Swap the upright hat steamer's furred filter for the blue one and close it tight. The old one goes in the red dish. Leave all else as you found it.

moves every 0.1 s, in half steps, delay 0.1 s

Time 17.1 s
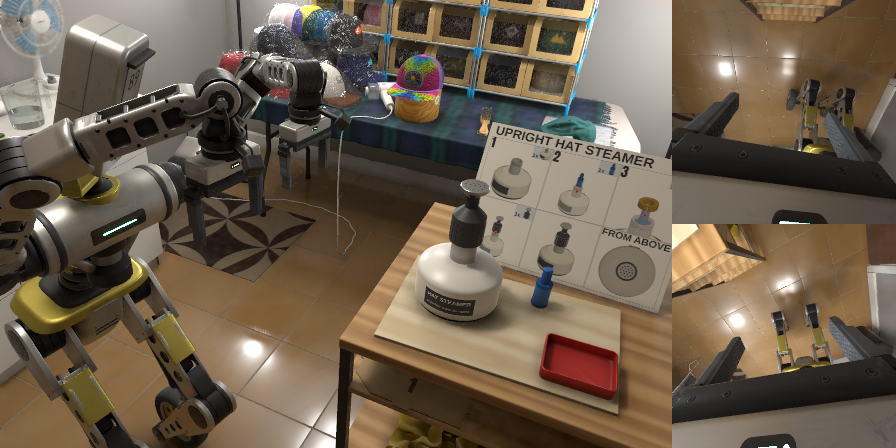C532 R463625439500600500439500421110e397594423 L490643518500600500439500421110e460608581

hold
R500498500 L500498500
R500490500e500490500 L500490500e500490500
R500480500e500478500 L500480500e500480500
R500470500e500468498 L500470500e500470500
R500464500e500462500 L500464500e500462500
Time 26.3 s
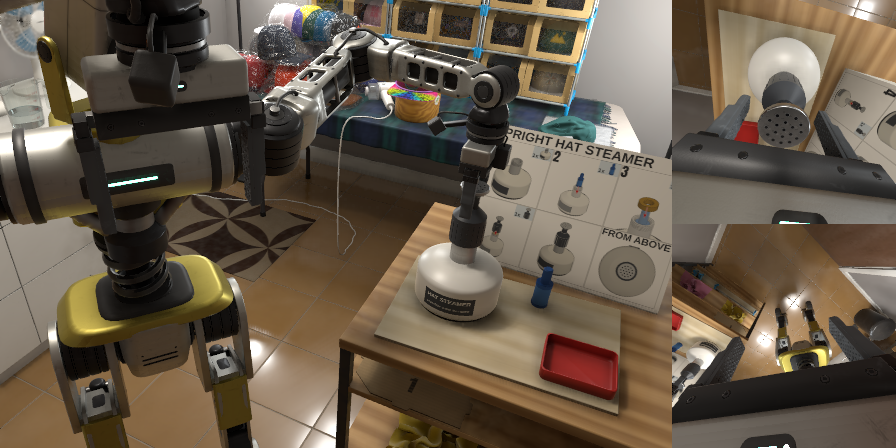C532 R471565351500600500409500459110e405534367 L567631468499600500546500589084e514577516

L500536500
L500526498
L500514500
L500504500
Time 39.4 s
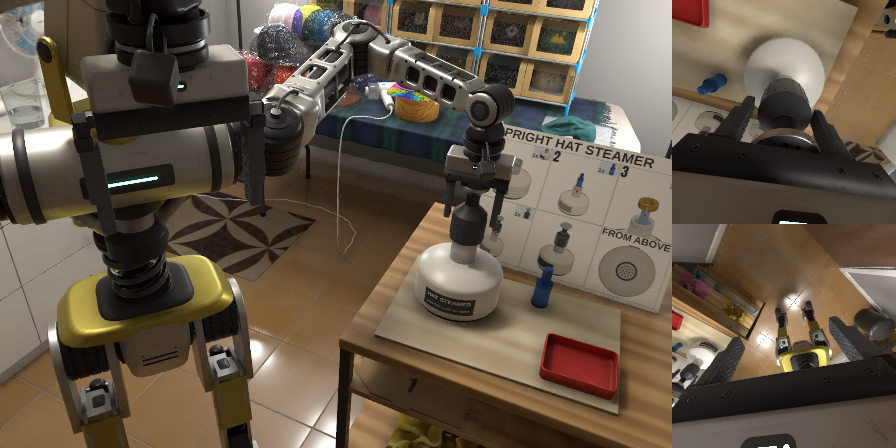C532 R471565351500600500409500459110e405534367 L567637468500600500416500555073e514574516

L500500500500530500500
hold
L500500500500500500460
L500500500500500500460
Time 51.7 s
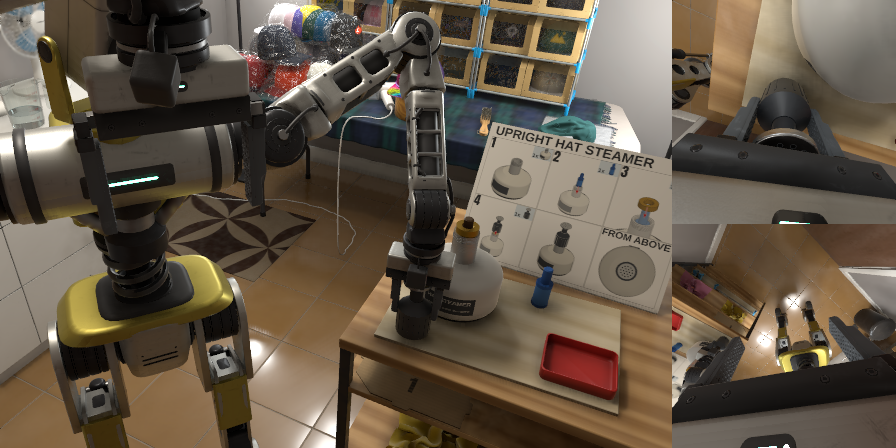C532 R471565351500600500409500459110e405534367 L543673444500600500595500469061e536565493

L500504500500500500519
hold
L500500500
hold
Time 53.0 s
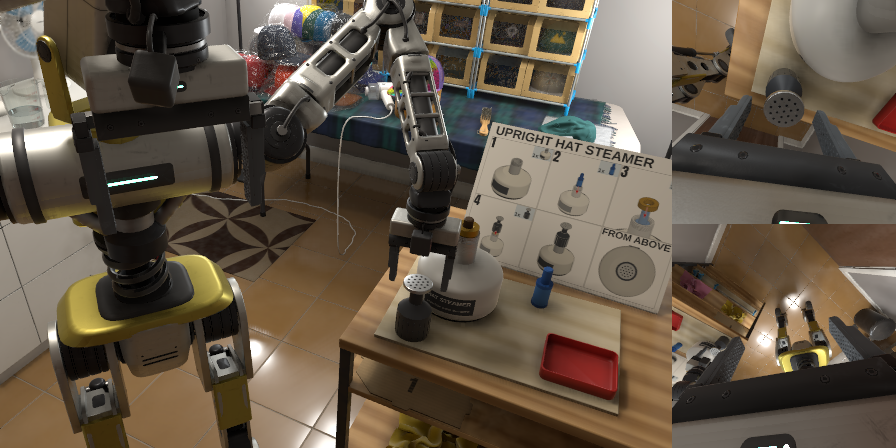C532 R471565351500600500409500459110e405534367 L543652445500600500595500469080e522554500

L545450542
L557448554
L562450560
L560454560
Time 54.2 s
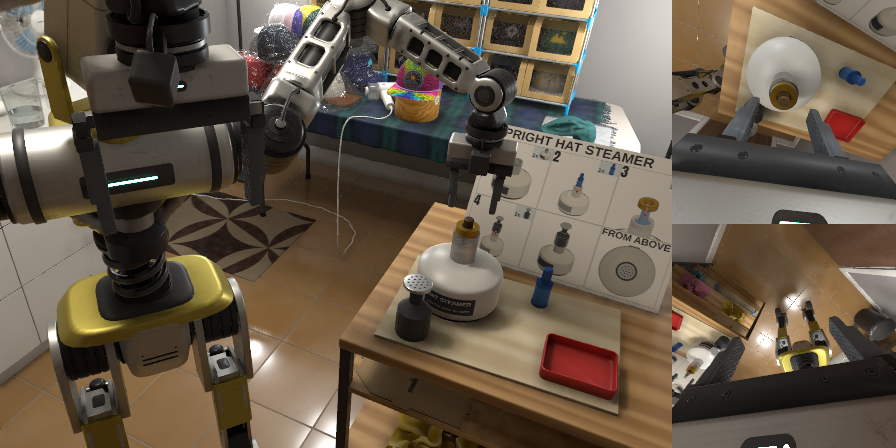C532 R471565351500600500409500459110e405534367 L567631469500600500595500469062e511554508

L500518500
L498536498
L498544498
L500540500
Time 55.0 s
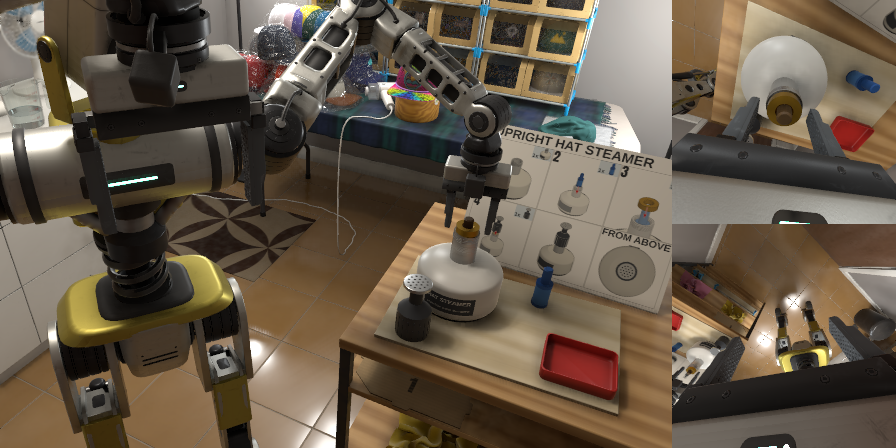C532 R471565351500600500409500459110e405534367 L567642468500600500595500469062e515556507

L500500500
L500500500500500500460
L500500500500500500460
L500500500500500500460
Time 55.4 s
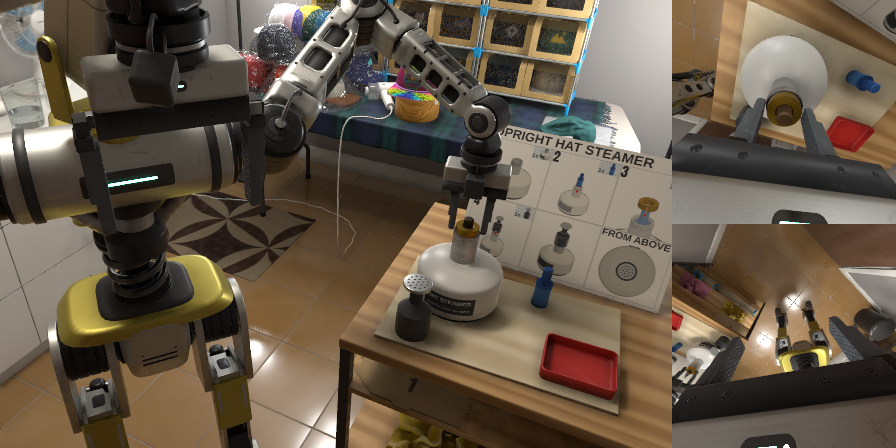C532 R471565351500600500409500459110e405534367 L567642468500600500595500469042e515556507

L500500500500500500490
L500488500500500500490
L500464500500500500490
L502444498
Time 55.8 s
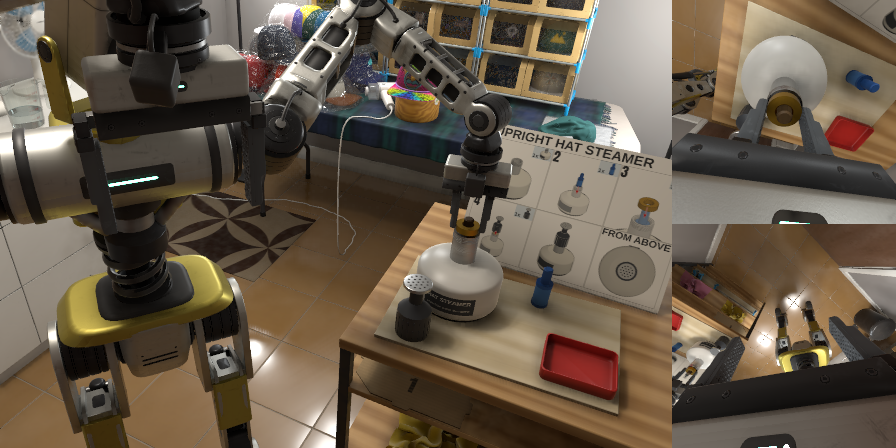C532 R471565351500600500409500459110e405534367 L567639468500600500595500469042e513555507

L501438494
L504456479
L509486460
L514518442
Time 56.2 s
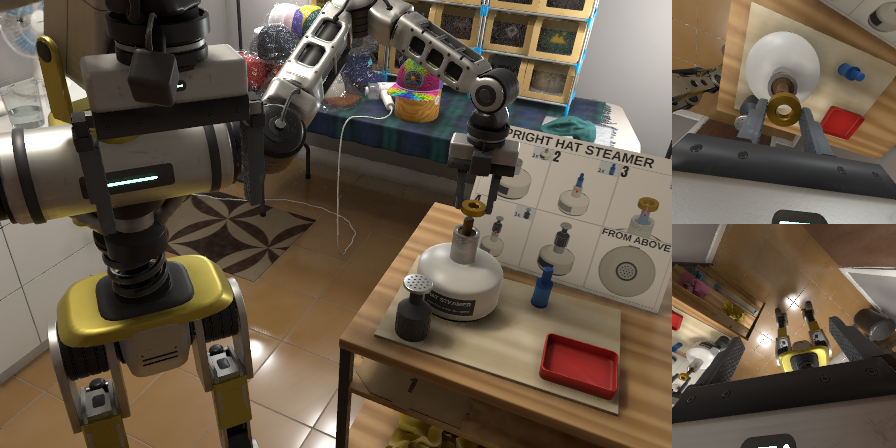C532 R471565351500600500409500459110e405534367 L568630464500600500595500469042e514553506

L518546432
L517566426
L517576426
L517580430
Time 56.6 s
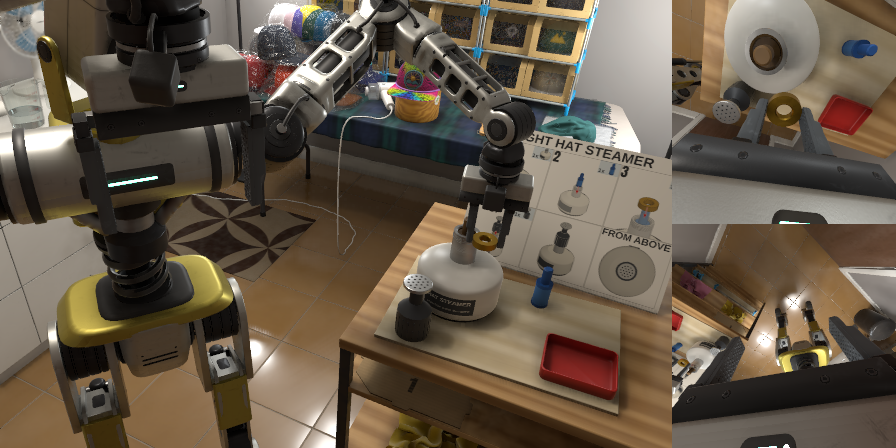C532 R471565351500600500409500459110e405534367 L572643448500600500595500469042e528559498

L516584434500500500500
L515586438
L512588443
L511584451
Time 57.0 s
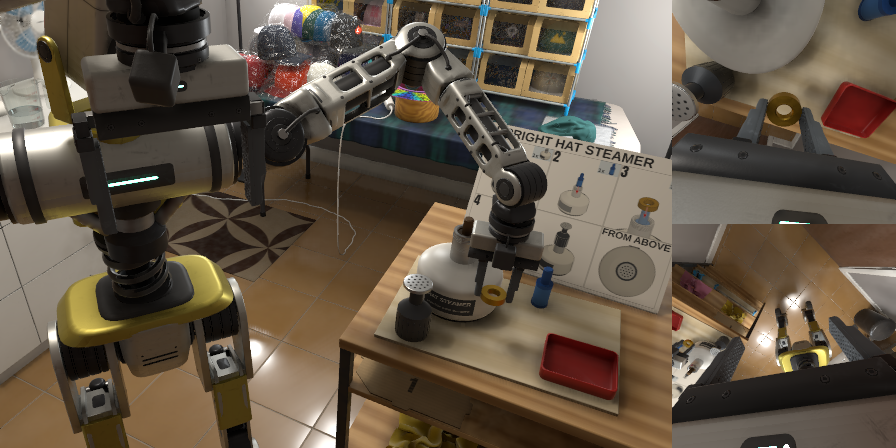C532 R471565351500600500409500459110e405534367 L575662435499600500595501469042e542573488

L509574462
L507560474
L503546485
L501530494
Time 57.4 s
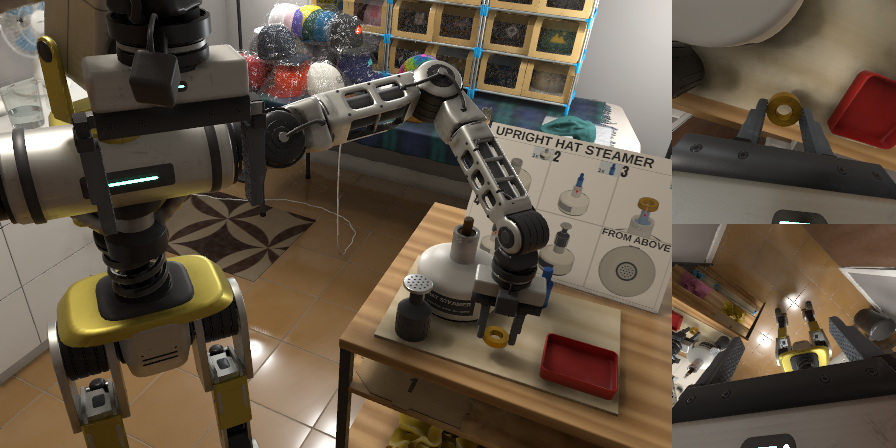C532 R471565351500600500409500459110e405534367 L577676429500600500595500469042e547584483

hold
hold
hold
hold
L500512500
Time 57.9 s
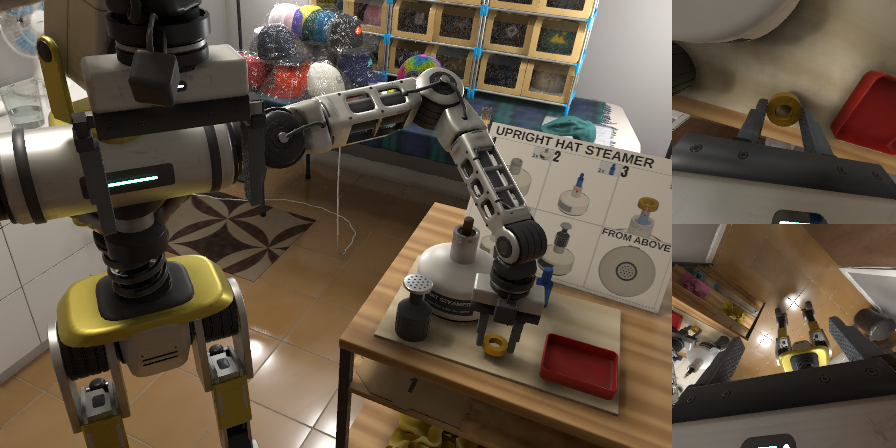C532 R471565351500600500409500459110e405534367 L577677429500600500595500469042e547585483

L502522500
L500524500
L500516500
L500508500
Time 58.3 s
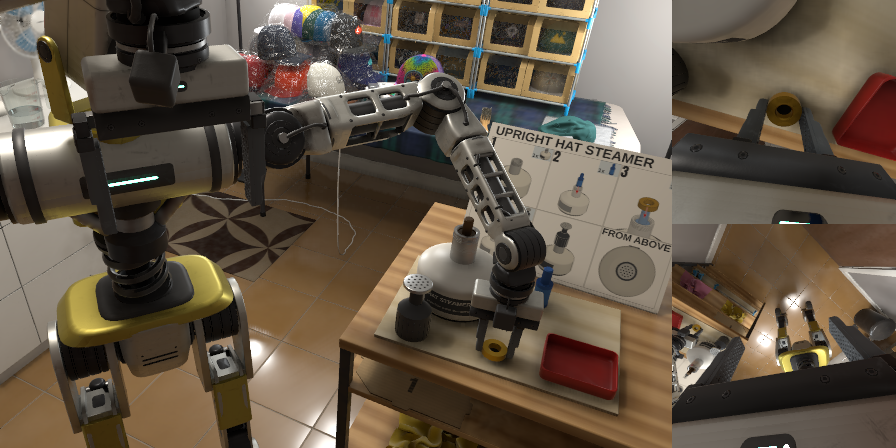C532 R471565351500600500409500459110e405534367 L577682429500600500595500469042e548588482

L500504500500500500516
hold
hold
hold
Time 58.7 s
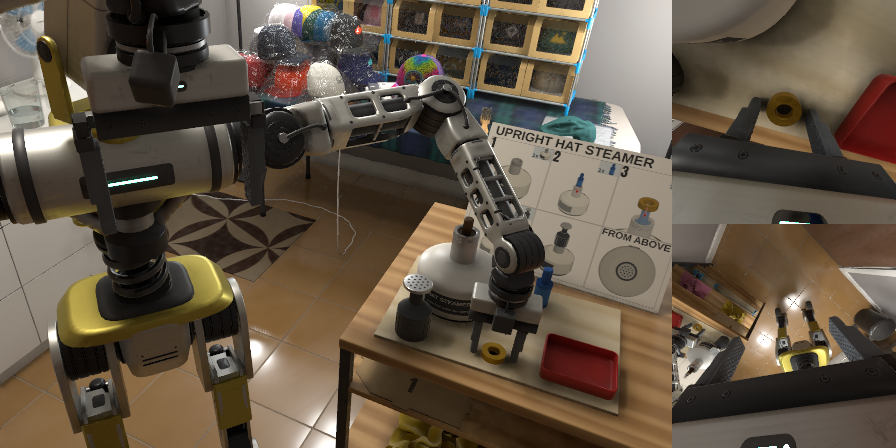C532 R471565351500600500409500459110e405534367 L577682429500600500595500469058e548588482

L500496500
L500478502
L499454506
L495432517
L492420532500500500484
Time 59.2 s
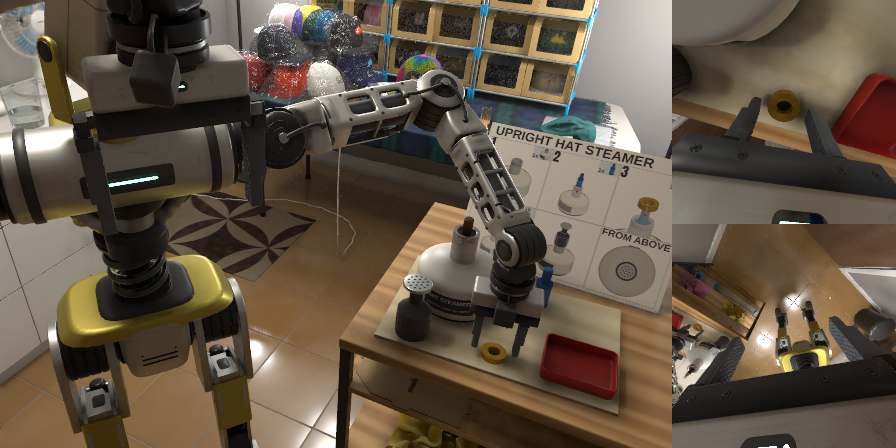C532 R471565351500600500409500459110e405534367 L577676430500600500595500469058e546581484

L490416545e464430537
L489418551
L488420555
L487422559
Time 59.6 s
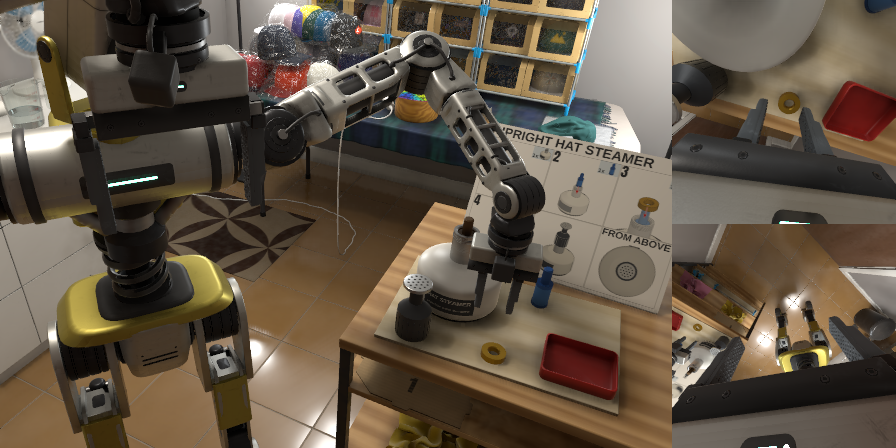C532 R471565351500600500409500459110e405534367 L575658439500600500595500469042e537566492

L485424562
L486426564
L486428564
L486432564
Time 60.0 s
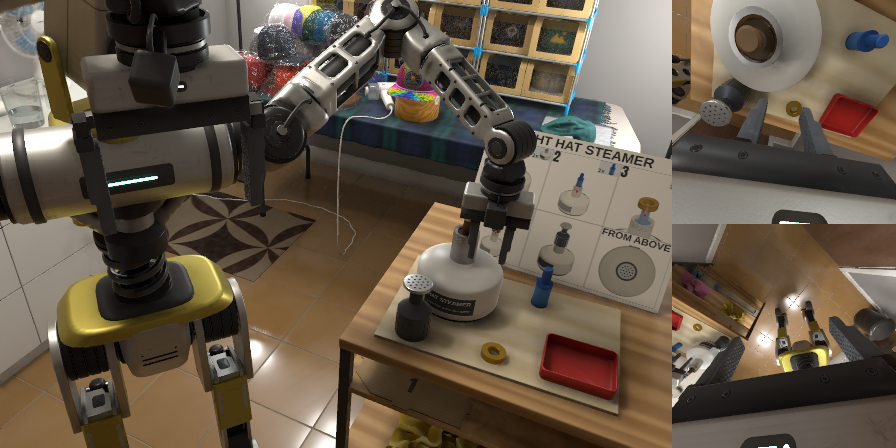C532 R471565351500600500409500459110e405534367 L571641453500600500595500469042e523556500

L485442562
L488456555
L490476545
L494494534
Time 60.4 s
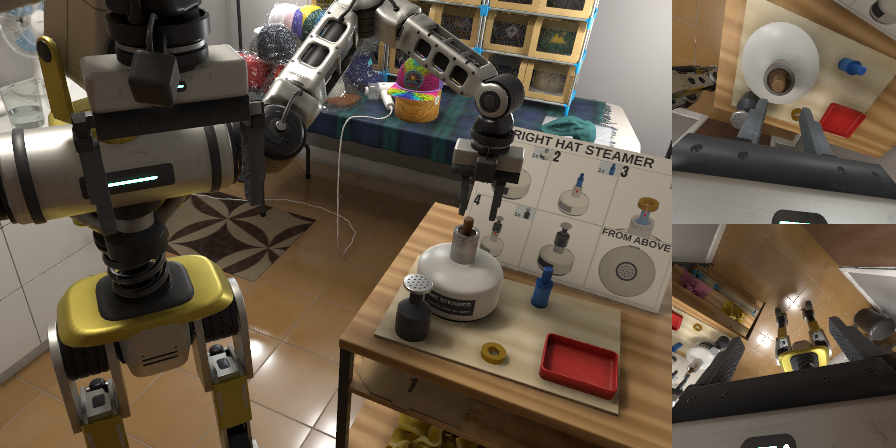C532 R471565351500600500409500459110e405534367 L568630464500600500595500469042e514552505

L497502519
hold
L500500500
hold
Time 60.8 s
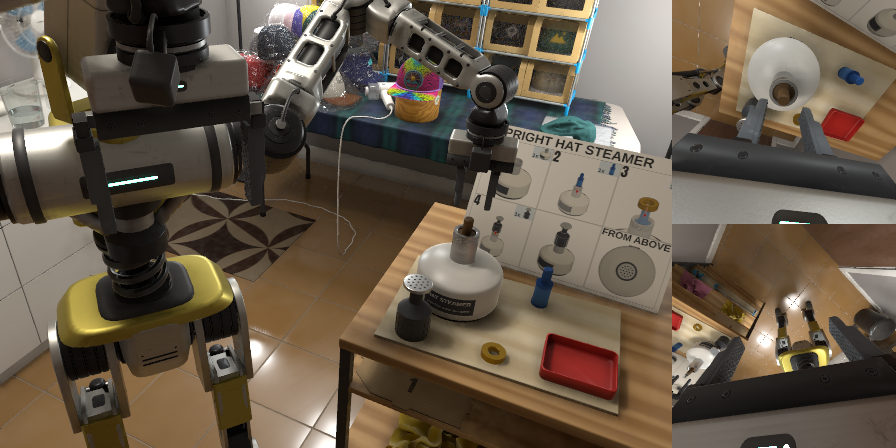C532 R471565351500600500409500459110e405534367 L567630469500600500595500469042e511552507

L500504500
L500520498
L500536498
L500544498
L500544500
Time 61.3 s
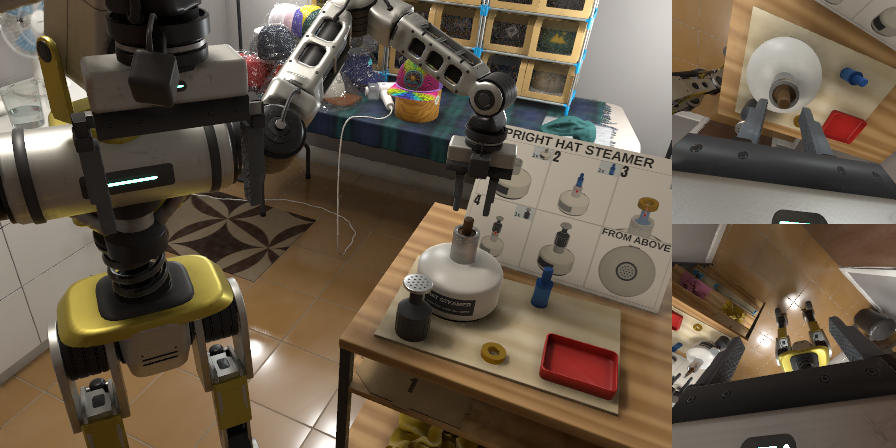C532 R471565351500600500409500459110e405534367 L567635468500600500595500469042e513553506

L498534500
L500522500
L500512500
L500504500
